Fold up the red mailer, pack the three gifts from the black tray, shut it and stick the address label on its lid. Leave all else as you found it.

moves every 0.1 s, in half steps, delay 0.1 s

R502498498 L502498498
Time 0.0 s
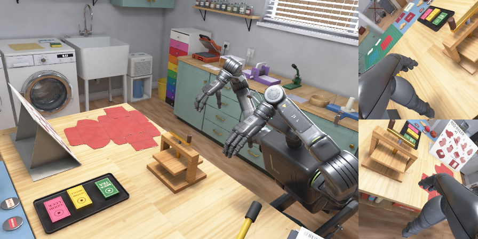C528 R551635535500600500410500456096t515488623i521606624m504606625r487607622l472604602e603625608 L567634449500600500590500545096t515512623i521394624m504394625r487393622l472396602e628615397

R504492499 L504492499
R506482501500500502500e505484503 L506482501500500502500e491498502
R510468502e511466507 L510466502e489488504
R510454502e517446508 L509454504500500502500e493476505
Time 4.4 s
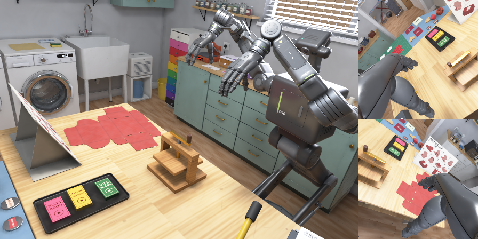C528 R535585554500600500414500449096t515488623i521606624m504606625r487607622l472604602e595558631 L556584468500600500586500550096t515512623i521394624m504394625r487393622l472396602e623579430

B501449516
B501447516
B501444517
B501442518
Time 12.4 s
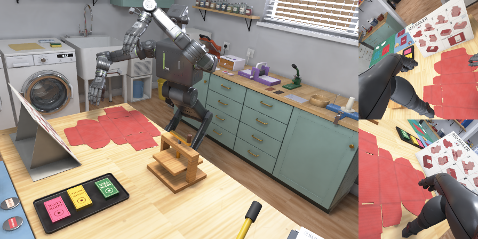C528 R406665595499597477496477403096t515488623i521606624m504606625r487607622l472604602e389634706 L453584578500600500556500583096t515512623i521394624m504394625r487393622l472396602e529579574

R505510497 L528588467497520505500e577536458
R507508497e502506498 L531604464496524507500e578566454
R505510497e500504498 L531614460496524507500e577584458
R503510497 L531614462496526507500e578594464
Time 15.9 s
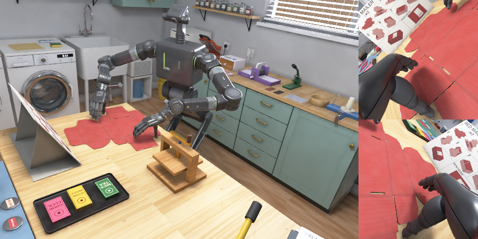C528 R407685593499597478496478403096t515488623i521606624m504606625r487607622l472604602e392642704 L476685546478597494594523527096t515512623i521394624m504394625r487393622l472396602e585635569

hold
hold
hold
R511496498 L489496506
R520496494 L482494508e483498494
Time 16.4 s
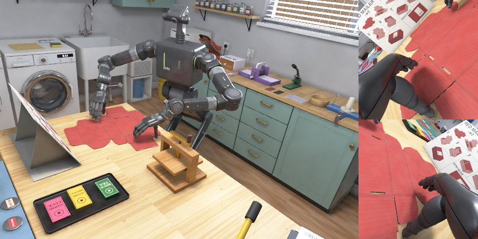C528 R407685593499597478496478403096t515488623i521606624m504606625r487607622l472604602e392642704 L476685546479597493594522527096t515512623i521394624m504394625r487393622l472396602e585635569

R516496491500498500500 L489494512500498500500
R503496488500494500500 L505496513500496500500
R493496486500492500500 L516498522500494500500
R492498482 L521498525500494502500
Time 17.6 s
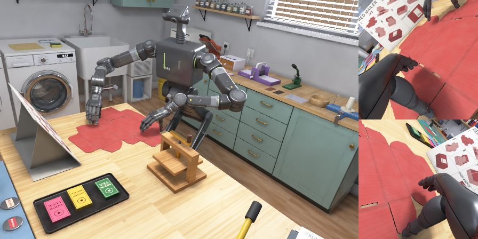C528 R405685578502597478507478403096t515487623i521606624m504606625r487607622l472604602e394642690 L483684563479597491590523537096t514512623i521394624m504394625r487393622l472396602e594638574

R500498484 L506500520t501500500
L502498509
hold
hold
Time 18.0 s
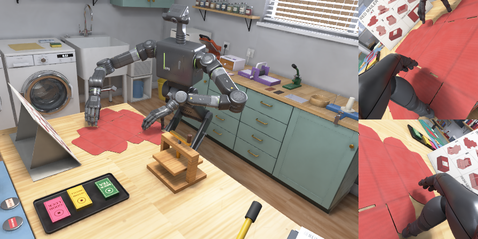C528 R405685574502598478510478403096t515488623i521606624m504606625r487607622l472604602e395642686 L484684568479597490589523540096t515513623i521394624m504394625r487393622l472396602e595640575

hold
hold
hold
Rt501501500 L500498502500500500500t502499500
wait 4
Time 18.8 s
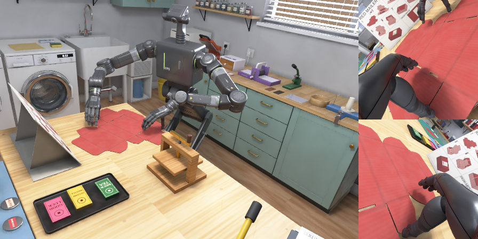C528 R405685574502598478510478403096t515488623i521606624m504606625r487607622l472604602e395642686 L484684568480597491589522540096t516512622i521394624m504394625r487393622l472396602e594640575

R500472500t500502500 L502472502t501499500
R500446500t501503501 L502446502t501498500e501472488
R500430500t500501501e486468497 L502432500t500499501
R502442502t500498500e488470497 L502442502t499501501
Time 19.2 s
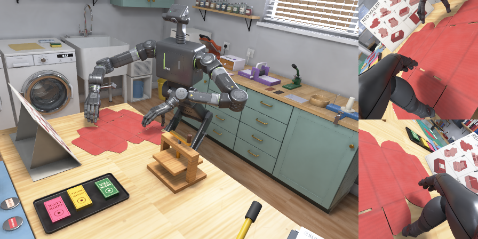C528 R405678574502597478510478403096t516490623i521606624m504606625r487607622l472604602e394640686 L484678568479597490589523540096t517511623i521394624m504394625r487393622l472396602e595638574

R502462502t499498500 L500462502t499501500
hold
hold
hold
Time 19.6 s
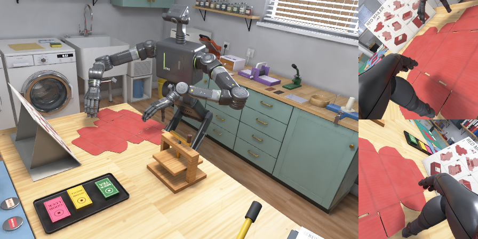C528 R405672574502598478510478403096t515488623i521606624m504606625r487607622l472604602e393636686 L484672568479597491589523540096t516512623i521394624m504394625r487393622l472396602e594634572

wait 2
Li499500500m500504500
Li498500500m500524497r500516501l500505502
Li496500500m501550480r500544493l502529507
Li495500499m502554456r502562465l506558491
Lm502533457r503547448l507558463
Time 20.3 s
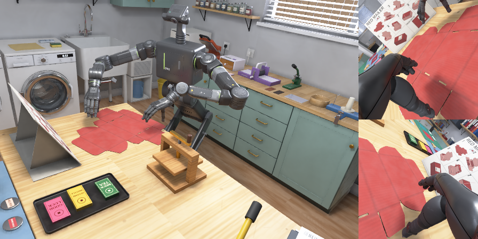C528 R405672574502597478510478403096t515488623i521606624m504606625r487607622l472604602e393636686 L484672568479597491589523540089t516512623i519394624m504422620r487414622l472406606e594634572

Lm501511475r502518458l505531455
Lm500502493r501503482l501506468
Lm500501495
Lr500500498l500500496
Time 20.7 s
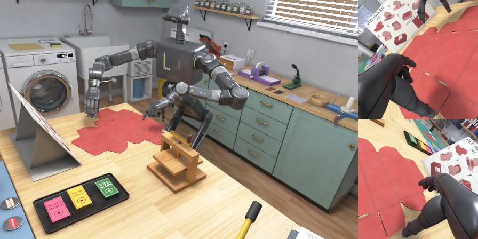C528 R405672574502597478510478403096t515488623i521606624m504606625r487607622l472604602e393636686 L484672568479597491589523540072t516512623i515394623m506456579r490459570l479461564e594634572

R502498502500498500500 Lt500492501i500508502r500499496l500500498
R513498505502490500500 L495500513500496500500t500487501i500515502
R527498506504478501500 L486502528500490500500t500486500i500518496
R539500509505470503500 L477504546500484500500t500487494i500514491
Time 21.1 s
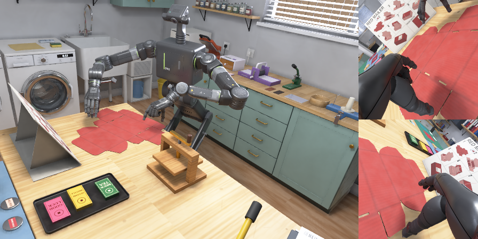C528 R406672574503598478512478403096t515488623i521606624m504606625r487607622l472604602e393636685 L484672568480597490589523541060t516505624i515403625m506456574r490459567l478461560e594634572

R543500510505468503500 L471506555500480500500t500487486i501512483
R545500510505468503500 L468508562500478500500t500489484i500503492
R545500510507466504500 L464510568500476498500t499496491i500503493
R546502512507466504500 L464510572500476498500t499498498i499500500
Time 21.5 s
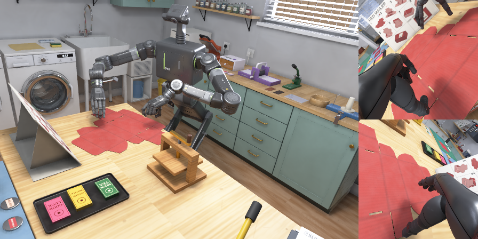C528 R414673576504598483532482407096t515488623i521606624m504606625r487607622l472604602e393636683 L478674578481597488583522551034t516487612i516421610m506456574r490459567l478461560e583643572

R547502510507466504500 L464510572500474498500t500495500i501506498m500500498r500500498l500500499e393552513
R545502510507466504500 L464508572500474500500t500498500i500501500m500501500r500500499l501500500e391548521
R545500510507466504500 L464508572500474500500t501494498i501505498m500500499r500500498l501500499e389544531
R547500510507466504500 L466508568500476500500t501491497i501508497m500500497r500500497l501500497
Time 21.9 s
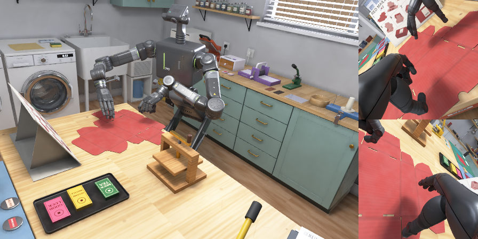C528 R423674578505599489553488416096t515488623i521606624m504606625r487607622l472604602e395636679 L471676591484598486573522565028t515483609i516424609m506456573r490459565l479461559e563653574

R545500510505468503500 L468508561498478498500t501490497i501510497m500500497
R547502510505468503500 L474508554500480498500t500505500i499495500m500500502r500500502l500500502
R545502510507468504500 L475506548500482498500i499491501r500500502l500500502
R541500509507472504500 L481504539500486500500r500500502
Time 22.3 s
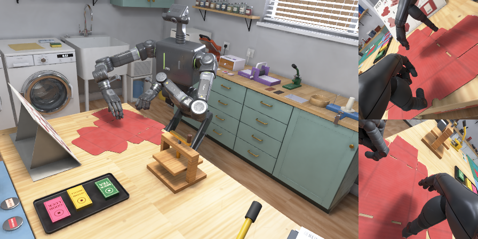C528 R431674581505600494571492430096t515488623i521606624m504606625r487607622l472604602e397635674 L464678603487598484562521575017t516476606i517430607m506457572r490460564l479461557e544661581

R533498507505476503500 L485504531500490500500t500503500r500500501l500500501
R521498505503486503500 L494502519500494500500
hold
hold
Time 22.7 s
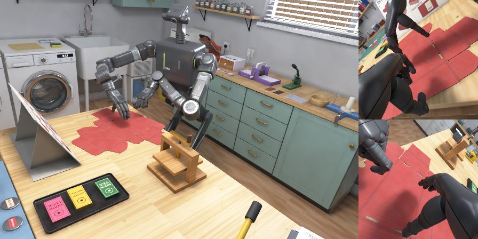C528 R437675582503600498582497442096t515488623i521606624m504606625r487607622l472604602e399635669 L461679609488598483556521580029t516484607i516422607m506456574r490460566l479461559e536664587

hold
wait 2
L502498498
hold
hold
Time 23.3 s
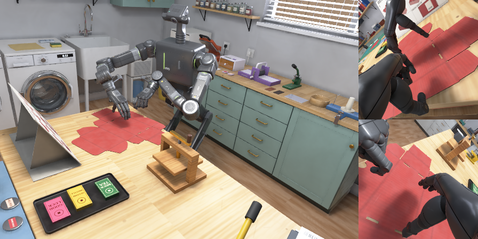C528 R438675582503600499582497442096t515488623i521606624m504606625r487607622l472604602e399635669 L461679609488598483556521580029t516484607i516422607m506456574r490460566l479461560e535664587

hold
R502524500498498500500 L502506500
R502548500 L500514500
R502558500 L500522500
R502548500 L500524500e506502499
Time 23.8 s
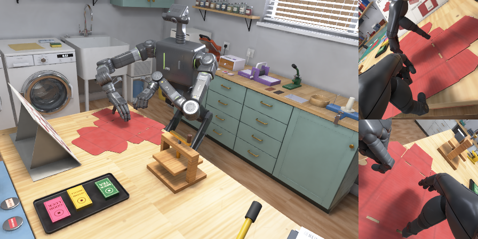C528 R438679582503600498582496443096t515488623i521606624m504606625r487607622l472604602e400637669 L461681609488598483556521580029t516484607i516422607m506456574r490460566l479461560e536664587

R502538502e503512503 L502522500
R503532505 L502520500
R505524505 L502516500
R506522510 L500514500
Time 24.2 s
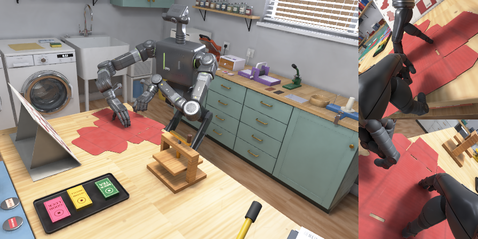C528 R438687582503600498582496443096t515487623i521606624m504606625r487607622l472604602e401641670 L461685609488598483556521580029t516484607i516422607m506456574r490460566l479461560e538665587

R506522510 L500508500
R504522509t502502501
hold
Rt503503501m502501501 L500498500
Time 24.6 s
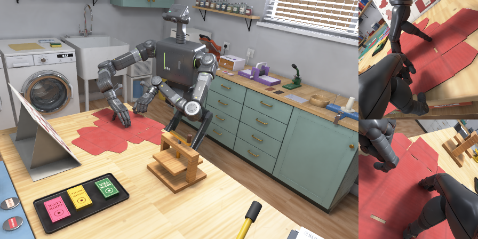C528 R438688582502600496582496443096t513486622i521606624m502606625r487607622l472604602e400641670 L461687609488598483556521580029t516484607i516422607m506456574r490460566l479461560e539665587

Rt504503502
Rt504504502m503501501
hold
Rt505504502m503501501 L498498500
Rm503501501
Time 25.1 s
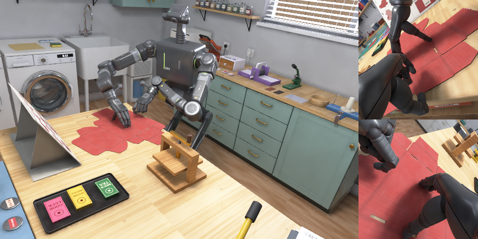C528 R438687582502600496582496443096t513486622i521606624m503606625r487607622l472604602e400641671 L461687609488598483556521580029t516484607i516422607m506456574r490460566l479461560e539666587

Rt505504502
Rt505505502
hold
Rt505505502
Rt506505502 L502504498
L500518498505500497500
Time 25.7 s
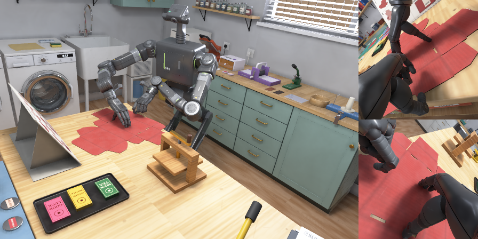C528 R438687582502600496582496443096t514487623i521606624m504607625r487607622l472604602e400641671 L460687609488598483556521580029t516484607i516422607m506456574r490460566l479461560e538665587

Rm503500500 L501524496505500495500
Rt506505502 L500518498
L500508498
Rt506506502 L498504498
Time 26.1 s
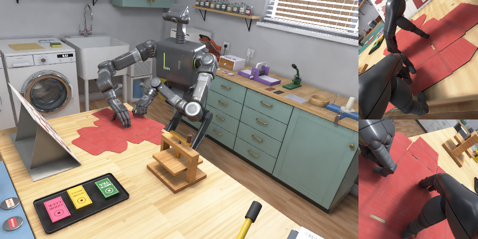C528 R438687582502600496582496443096t514487623i521606624m505607625r487607622l472604602e400641671 L460691609490598485556518581029t516483607i516422607m506456574r490460566l479461560e540666588

L497504495t500501500
L494504490
Rt507507502m501499501 L493504486
L491504484
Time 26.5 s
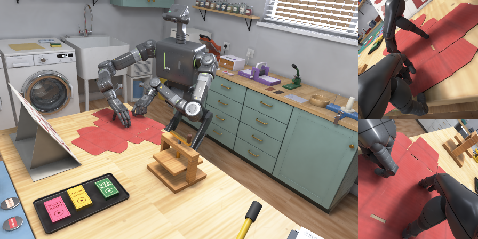C528 R438687582502600497582497443096t514487623i521606624m505608625r487607622l472604602e400641670 L460691608490598486557517581030t515484607i516422607m506456574r490460566l479461560e539666588

Rm501498501 L493504486
L494504489
L494500489
Rt508508503m501497501 L494492489t501498499
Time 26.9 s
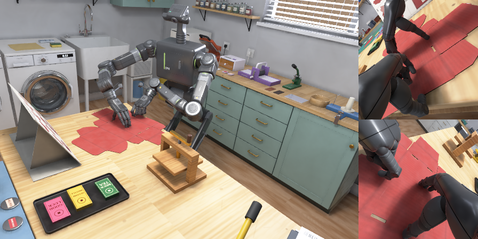C528 R438687583502600496582497443096t514487622i521606624m504608625r487607622l472604602e400641670 L459691607491599486557517580032t515486607i516422607m506456574r490460566l479461560e539666587

L494484489t501497499
Rt509508503 L492476488t501496498e492486490
Rm501497502 L491472486t500495498
L489470483t500494497
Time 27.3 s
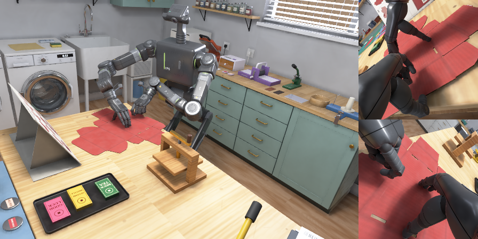C528 R438687583502600496582496443096t514487623i521606624m504607625r487607622l472604602e400641670 L459688606491599486557517580033t517487608i516422607m506456574r490460566l479461560e539665587

L487472483t500493497
Rm502496501 L486470479t499493496
Rt510508503 L483472476t499492496
L483474474
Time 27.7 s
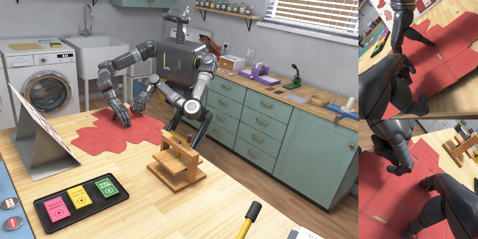C528 R438687582502600496582496443096t514488623i521606624m504607626r487607622l472604602e401641671 L457683604490598485557518580028t516482606i516422607m506456574r490460566l479461560e537663586

Rm502496501 L488478481t500502500
Rt509508502 L489478483t500504502
L487482483
L488486481t500502501
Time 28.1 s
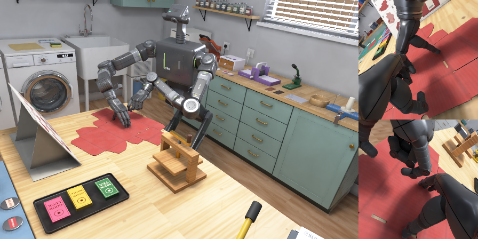C528 R438687582502600496582496443096t515487623i521606624m505607625r487607622l472604602e400641670 L454679600490598485557518581028t516482606i516422607m506456574r490460566l479461560e535660584

Rm500495501 L496488491500500502500t500501500
Rt508509503 L508486510495500505500
L520490529493500505500e498502502
L530502539493500505500e501508506
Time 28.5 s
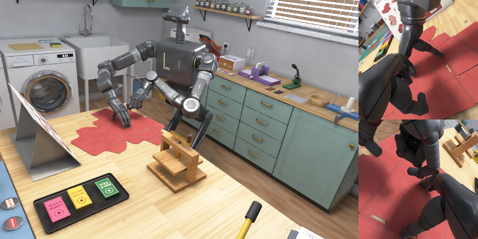C528 R438687582502600496582496443096t515487623i521606624m504607625r487607622l472604602e401641670 L454677599489598483556520580030t516484607i516422607m506456574r490460566l479461560e535659583

L532520542e508518510
Rt508509503m501495501 L530540539497500503500e515526516
L522540529
Rt509510503 L511524515498500502500
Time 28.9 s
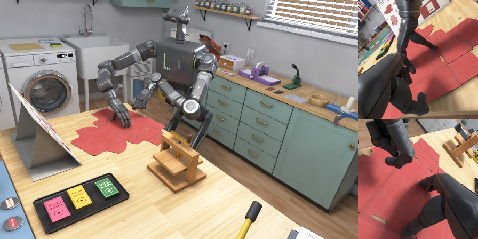C528 R438687582502600496582496443096t515487623i521606624m504607625r487607622l472604602e400641670 L459681607486597480556524580030t516484607i516422607m506456574r490460566l479461560e536662585

hold
hold
hold
Rt508510503 L502514500507500495500
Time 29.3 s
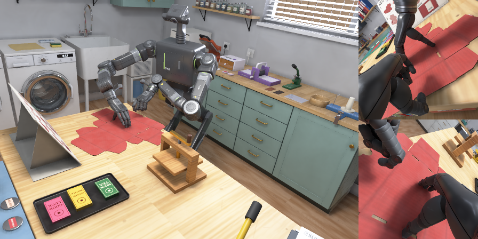C528 R438687582502600497582496443096t515487623i521606624m504607625r487607622l472604602e400641670 L460683608486597480556525579030t516484607i516422607m506456574r490460566l479461560e537664586

L503530503512500492500
Rm501494501 L502538500510500492500
L500532498
L499520496
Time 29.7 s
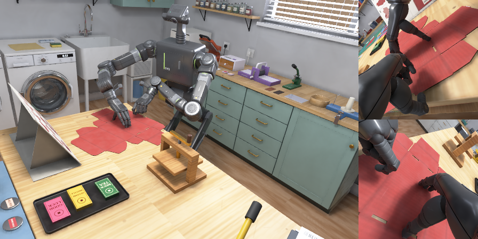C528 R438687582502600497582496443096t515487623i521606624m504607625r487607622l472604602e400641670 L460689608490598485556518581030t516484607i516422607m506456574r490460566l479461560e539665587

L498512498
Rm501494502 L498504498
L498504498
L495504493
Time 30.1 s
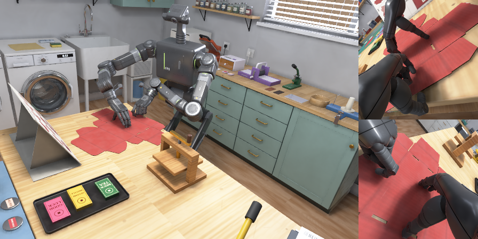C528 R438687582502600496582497443096t515488623i521606624m504607625r487607622l472604602e400641670 L460691608490598485557518581030t515484607i516422607m506456574r490460566l479461560e540666587

L492504488
L491504486
Rm501493501 L491504484
Lt501500500
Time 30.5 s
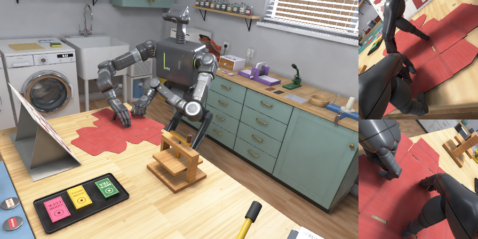C528 R438687582502600496582496443096t515488623i521606624m504607625r487607622l472604602e400641670 L459691606490599486557517580030t515484607i516422607m506456574r490460566l479461560e539666587

L496502489
Rt508510502 L496496489e500490492
L494488489
Rm502493502 L492480488t500497499
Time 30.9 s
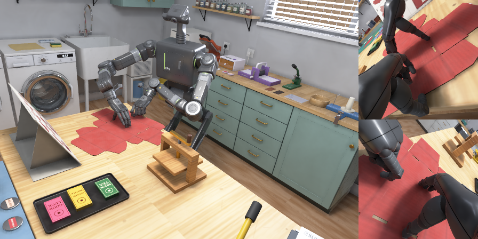C528 R438687582502600496582496443096t515487623i521606624m504606625r487607622l472604602e400641670 L458690606491599486557517580032t516486608i516422607m506456574r490460566l479461560e539665587

Rt509511503 L492474488
L491472486t500495498
L489472483
L488472481t500494497
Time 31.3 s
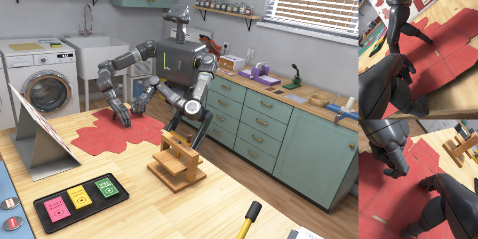C528 R438687582502600496582496443096t515487623i521606624m504606626r487607622l472604602e401641670 L458686605491599486557517580033t516487608i516422607m506456574r490460566l479461560e538663586

L485470476
L483472474t500493497
Rm502494501 L482476471
Rt510511503 L480482469
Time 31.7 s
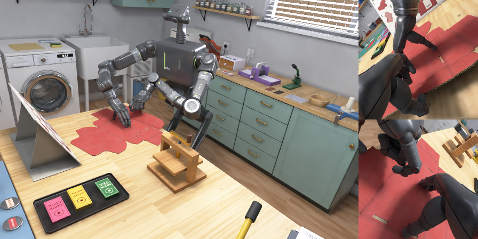C528 R438687583502600496582496443096t514488623i521606624m504606626r487607622l472604602e401641670 L456681603490599486557517580031t516485607i516422607m506456574r490460566l479461560e536661584

L479488467t500495498
L481494467t500495498
Rm503494501 L484500472
L494498489495498503500
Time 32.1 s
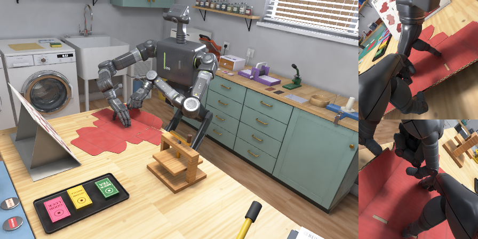C528 R438687583502600496582496443096t514488623i521606624m504606625r487607622l472604602e401641670 L453677599490599486557517580026t516480605i516422607m506456574r490460566l479461560e534659583

Rt510511503 L510494508493500505500t500501500e501498496
L524496530492500507500e504504501
Rm500495501 L532508540493500505500t500502501e507512508
L532530542495500503500e513522515
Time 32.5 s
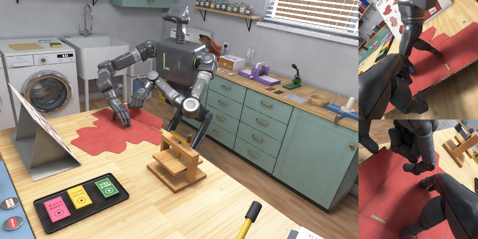C528 R438687582502600497582496443096t516488623i521606624m506606625r487607622l472604602e400641670 L455677601488598482556522580027t516481606i516422607m506456574r490460566l479461560e534659583

L527542535495500503500t500502501e515526516
Rt508511503m500495501 L516534520t500502501e512518511
Rt508510503m500495501 L507514508
L502502502t500501500
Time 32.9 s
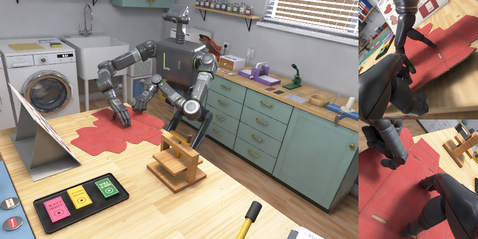C528 R438687582502600497582497444096t516488623i521606624m505606625r487607622l472604602e400641670 L459683607486597479556525579029t516483607i516422607m506456574r490460566l479461560e537663585

Rt508509502m500495501
hold
Rt507509502
hold
